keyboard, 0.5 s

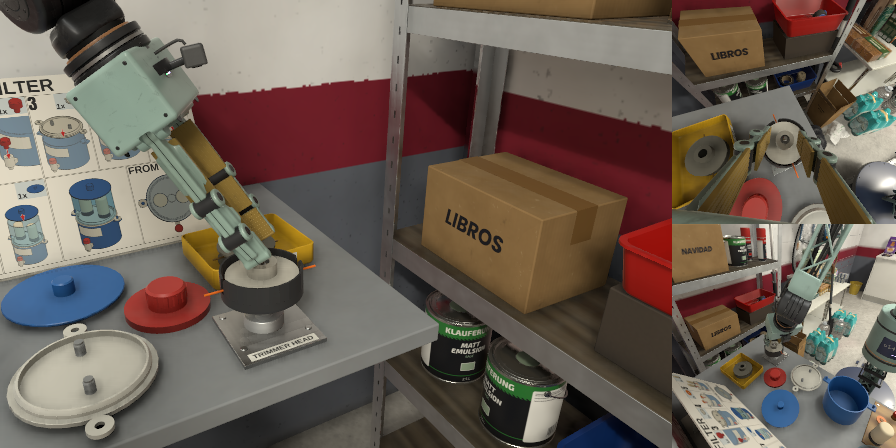R -99 292 592, 55 84 2, 3 1 -100, 52. Camera 423, 1 42 91, 100 -1 0

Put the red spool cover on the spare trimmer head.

> a82 f7 w22 k1 j19 z16
